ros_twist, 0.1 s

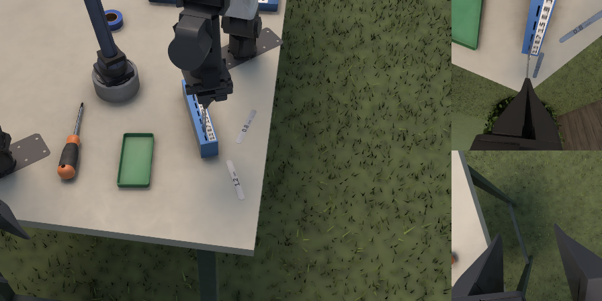R 346 -349 115, 36 35 -87, 65 -76 -4, 75. L 262 70 146, 25 -11 -96, 34 94 -2, 0. Camera 898 -306 970, -50 34 -80, 55 83 0

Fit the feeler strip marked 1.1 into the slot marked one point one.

right_twist: {linear: {x: 0.000, y: 0.000, z: 0.000}, angular: {x: 0.00, y: 0.00, z: 0.00}}
right_gripper: {position: 0.075}
left_twist: {linear: {x: 0.004, y: -0.005, z: -0.050}, angular: {x: 0.13, y: 0.12, z: 0.00}}
left_gripper: {position: 0.000}
